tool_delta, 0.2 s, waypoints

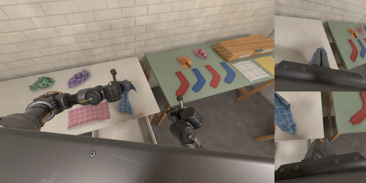R 199 616 259, -22 82 53, 92 -1 40, 30. L -79 521 407, 16 62 77, 99 -10 -12, 2. Base. Head 6 57. Camera 1598, 0 84 54, 100 0 0

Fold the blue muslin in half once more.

R500500500 L499488524502493498503 B500500500 E500500
